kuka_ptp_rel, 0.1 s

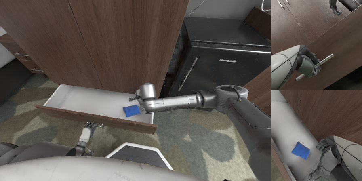R joints 61 28 -89 115 31 -77 86, 498 49 397, -16 -7 -98, 92 36 -17, 89, tips 10 -1 134, 25 104 135, 6 103 136, -11 104 131. L joints -28 12 -5 74 1 39 9, 354 390 174, 74 -1 -67, -67 1 -74, 0, tips 18 -46 133, 26 -59 136, 7 -55 136, -11 -61 131. Torso joints 327. Base. Head 10 52. Camera 127 14 1018, 60 10 -79, 17 -99 0

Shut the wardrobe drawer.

R: GRIP(89.0)
L: PTP_REL {A1 0.67, A2 -0.01, A3 0.06, A4 -0.18, A5 0.04, A6 -0.49, A7 0.00}
L: GRIP(0.4)
